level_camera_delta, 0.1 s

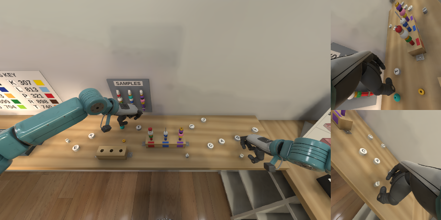R 345 518 258, 0 100 0, -17 0 99, 14, tips 17 26 106, 17 68 108, 7 44 74. L -163 471 393, -12 98 15, -82 -1 -58, 19, tips 17 -23 107, 17 -70 108, 7 -43 74. Base. Head 0 45. Camera 549, 0 71 71, 100 0 0

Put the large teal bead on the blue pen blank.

R500500500t500500500i500500500m500500500 L470521513503492500499t500500500i500500500m500500500 B500500500
